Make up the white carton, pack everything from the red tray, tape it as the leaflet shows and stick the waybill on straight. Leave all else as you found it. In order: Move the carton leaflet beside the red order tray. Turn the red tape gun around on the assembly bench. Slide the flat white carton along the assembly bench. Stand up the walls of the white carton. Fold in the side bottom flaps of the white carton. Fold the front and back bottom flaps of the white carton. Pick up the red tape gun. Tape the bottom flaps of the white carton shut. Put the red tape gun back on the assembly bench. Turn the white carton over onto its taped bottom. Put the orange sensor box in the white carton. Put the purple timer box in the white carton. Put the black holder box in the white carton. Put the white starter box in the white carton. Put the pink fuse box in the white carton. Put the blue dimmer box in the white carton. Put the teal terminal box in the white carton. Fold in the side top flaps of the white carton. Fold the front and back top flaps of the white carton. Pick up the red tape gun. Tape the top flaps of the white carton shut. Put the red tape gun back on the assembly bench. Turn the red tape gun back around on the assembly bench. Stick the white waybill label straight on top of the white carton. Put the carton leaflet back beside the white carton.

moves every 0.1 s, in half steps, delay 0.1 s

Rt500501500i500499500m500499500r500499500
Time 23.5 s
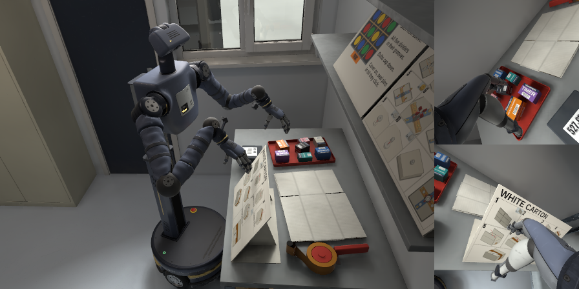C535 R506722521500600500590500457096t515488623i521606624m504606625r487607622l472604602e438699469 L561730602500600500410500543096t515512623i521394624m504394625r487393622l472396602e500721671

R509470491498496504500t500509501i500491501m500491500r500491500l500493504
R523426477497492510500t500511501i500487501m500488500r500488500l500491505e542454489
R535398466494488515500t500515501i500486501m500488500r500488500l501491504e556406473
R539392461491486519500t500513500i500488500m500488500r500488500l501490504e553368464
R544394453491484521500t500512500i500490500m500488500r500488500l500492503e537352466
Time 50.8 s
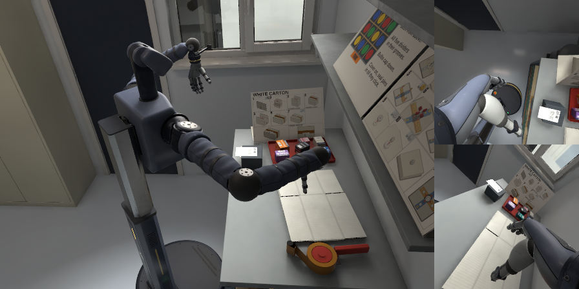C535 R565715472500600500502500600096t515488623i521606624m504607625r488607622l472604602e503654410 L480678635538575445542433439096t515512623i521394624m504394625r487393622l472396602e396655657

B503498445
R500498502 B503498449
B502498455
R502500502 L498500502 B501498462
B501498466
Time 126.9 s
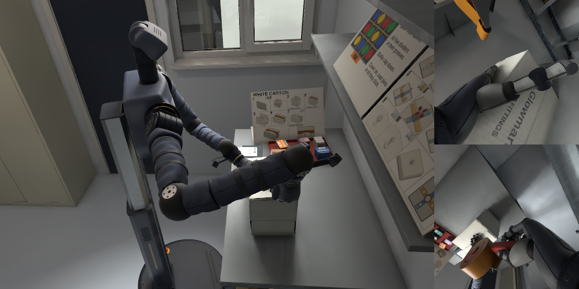C535 R537659422488543590506590458015t519530624i523561626m505559624r487553619l484527586e464641387 L524733494531591472433541561096t622496533i528354594m506345599r484353594l461376584e455711592

Li503512513m505512512r504506508l495502502
Li501512512m503512513r500505507l496503503
R501498510502500500500 Li498513513m499514514r496506507l498501500
R503496555498500500500 Li495513512m496514514r493507508l501497496
R507492604492500501500 Li494512511m493513512r491507507l504495494
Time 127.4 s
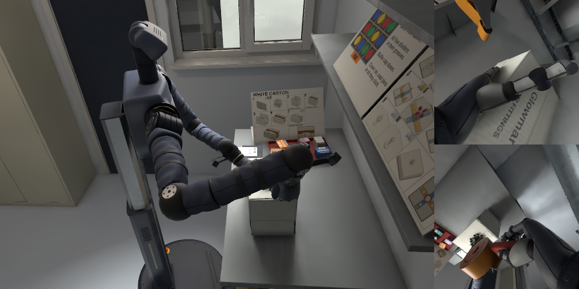C535 R537659426488544589506590456015t519530624i523561626m505559624r487553619l484527586e465640387 L524733493531591472433542561096t622496533i527357598m505347603r483356598l456378585e454711592

R508490628488500500500 Li494511510m494511510r491506506l505498498
R509488632488500500500 Li497509508m496509508r494505504l504501502
R507488630486500500500 Li500507507m499508507r497501500
R508486628484500502500 Li504505506m503507506r502495493
R508484628482500502500 Li508505506m506507507r506496494l500501501
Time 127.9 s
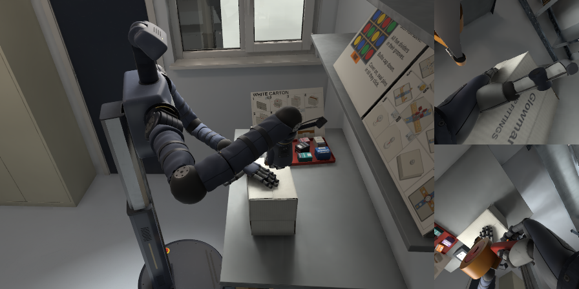C535 R538656463487559580505581442015t519530624i523561626m505559624r487553619l484527586e477625392 L524733493531591472433542562096t622496533i525355595m503345600r479353594l462376584e455711592

R509482630482500500500e577408562 Li510507507m508508509r509498497
R507482630482500500500 Li509509509m507508509r506502502
R506482626480502499500 Li506509509m505507509r500503504l498502502
R506486626480502501500 Li501509509m500508510r497503504l496503503
R508488626480500501500e572422630 Li497509509m495510512r493505507l495504504
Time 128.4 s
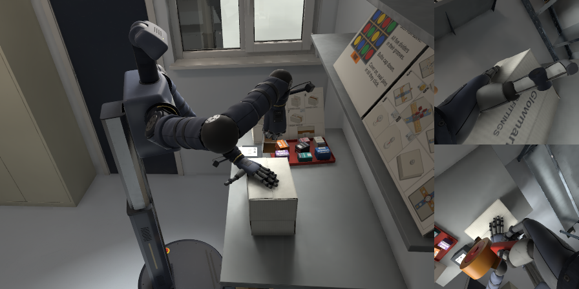C535 R539653497487574566505567426015t519529624i523561626m505559624r487553619l484527586e498602414 L524733494531591472432541561096t622496533i530355595m508345600r485353595l460377585e454711592

R508496628476500501500 Li493509509m491510510r491506507l495505505
R508502628474500499500 Li492511510m490505505r491506507
R505512630472500500500 Li493511510m491499498r494507508l500503503
R508520624470500500500e536480674 Li497509510m495494492r498507507l505500501
R507536606470500500500 Li502506508m500494492r503504505l509498498
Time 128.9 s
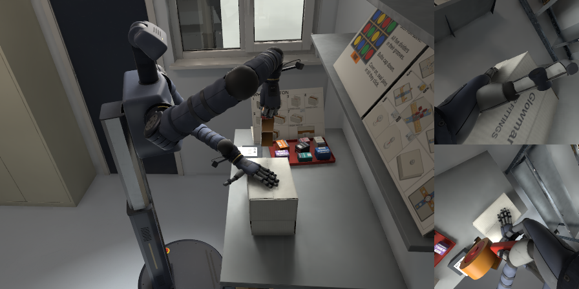C535 R540656526486588545504546411015t519529624i523561626m505559624r487553619l484527586e512589457 L524733493531591472433542562096t622496533i522357596m498345600r477355598l456379587e455711592

R505552583470500500500 L502528512i506506507m506495492r507497497l512497497
R504564561472500500500 Li508508508m507500500r510494492l509497496
R505562543476500501500 Li508504505m504503504r510495492l505498497
R501538520486500500500 Li507500499m502501502r507495492l497500501
L498524502i504496494m501499498r498499498l491503504
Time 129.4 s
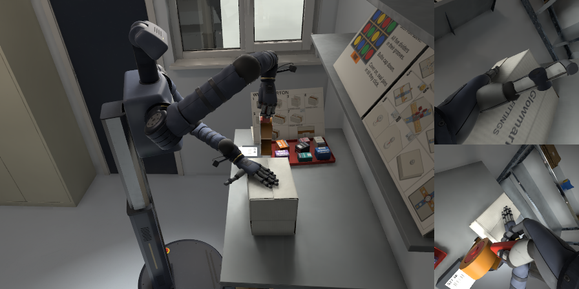C535 R541671542485596522504523403015t519529624i523561626m505559624r487553618l484527586e515597486 L524734495530591472432541561096t622496533i531353592m505342596r490349589l466374582e455711592

Li501495492m500497495r493502503l493503503
Li497495492m499497495r493506508l491505505
Li493498496m501497495r496506508l492507506
R502500500500500500500 Li491501500m504498496r496511512l493510510
R504502501 Li497504507m505500499r497514515l496511511
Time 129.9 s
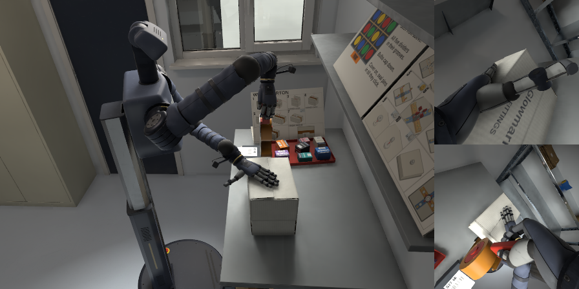C535 R541671541486596522504523403015t519529624i523561626m505559624r487553618l484527586e515597486 L524734493530592474433540562096t622496533i524350588m505339592r480352593l456376584e455711591

R506502501 Li501505508m505501501r498514515l500512512
Li504506508m503501501r501514514l504510511
Li506507509m500500499r503513513l508508508
Li507507508m497498496r505513513l509505505
R502498500 L499528510i506509509m496498497r504512512l508500500
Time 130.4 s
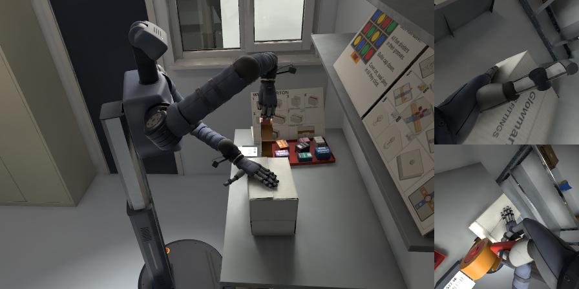C535 R541671541485597522504523403015t519529624i523561626m505559624r487553618l484527586e516597486 L524733494532591473433541562096t622496533i530354594m506343598r485355598l463379588e455711592

R502498498 Li502508509m498500499r502511511l505499498
Li497509509m499501501r498511511l501497497
Li492510510r494512511l495497497
R500512498496496501500 Li489511510m500497495r491513511l490498497
R498536498485488504500 Li487511511m501494492r490512511l496500500
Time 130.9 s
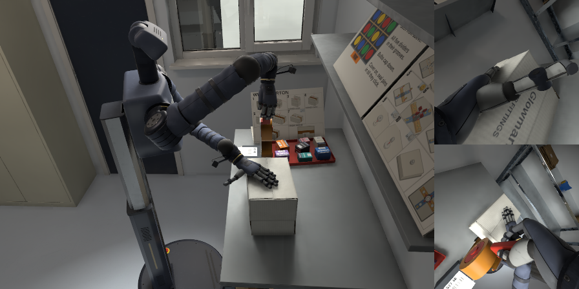C535 R541673540484597519506520402015t519529624i523561626m505559624r487553618l484527586e516598487 L524733493531591472433542562096t622496533i525357596m503344600r480356597l458375583e455711592

R497542492485488504500e512532518 Li489511510m503494492l501501501
R501526480492492503500e515522492 Li493509510m501496495r497511511l503499500
R502510470496496501500 Li500511511m500502503r504511512l502500500
R501502464 Li507511511m499505507r510511512l501501501
R500500472 Li512508508r514510510l500499499
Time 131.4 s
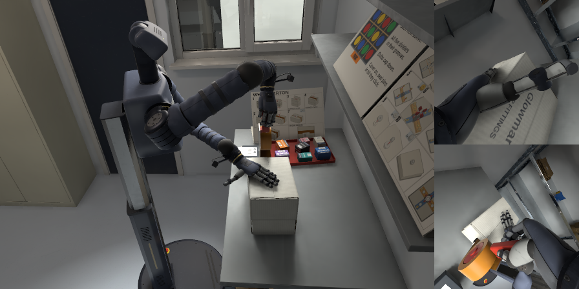C535 R540678535482598512511514402015t520529624i523560626m505558624r487553618l484527586e518602485 L524733494531591472434541562096t622496533i523356596m505343597r479355597l462377586e455711592

R502498484 Li513508507m500503503r515506506l499497496
Li512509507m500502502r513504503l497496494
L500526502i506508507m499504504r506504503l498498496
Li498509509m498506507r498504504l500499499
Li490510512m496509510r490506506
